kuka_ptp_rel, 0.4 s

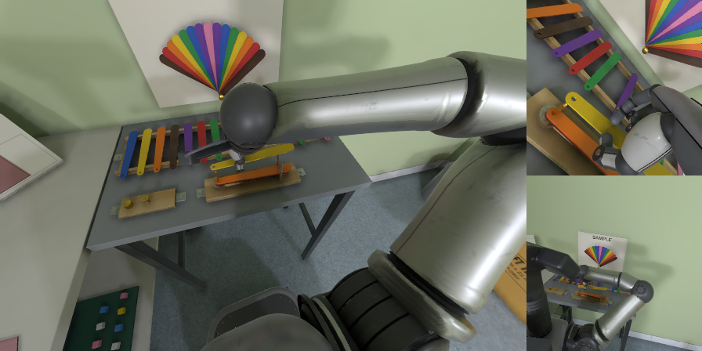R joints 154 46 61 130 -82 -73 85, 398 -68 84, 0 4 -100, 99 -11 0, 7, tips 15 25 91, 15 51 92, 5 38 53, -8 36 47. Torso joints 524. Base. Camera 121 -26 389, 58 -21 -79, -34 -94 0

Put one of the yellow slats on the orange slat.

PTP_REL {A1 -0.78, A2 1.52, A3 -1.62, A4 2.42, A5 -2.67, A6 2.54, A7 2.88}
GRIP(0.0)
